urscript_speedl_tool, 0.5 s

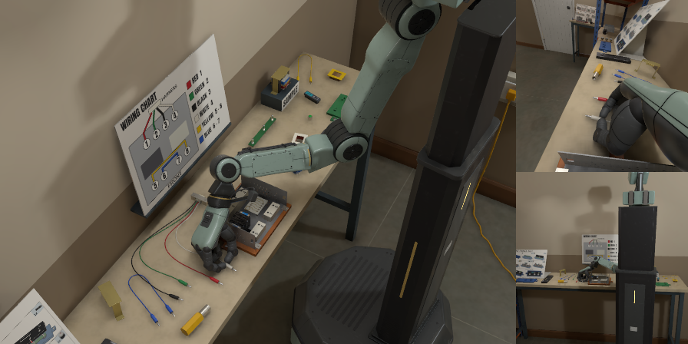R -84 1474 1042, 31 91 -29, -69 0 -73, 0, tips 23 43 128, 25 64 131, 8 52 81, -13 48 73. Base. Camera 1472, 0 73 69, 100 0 0

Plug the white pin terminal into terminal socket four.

speedl(in_tool([0.017, -0.001, -0.038, 0.01, -0.04, -0.01]), a=5)
rq_move(255)
set_thumb([0.000, -0.002, 0.002])
set_index([0.000, 0.002, 0.002])
set_middle([0.000, 0.001, -0.005])
set_ring([0.000, 0.004, -0.007])
set_base([0.000, 0.000, 0.000])
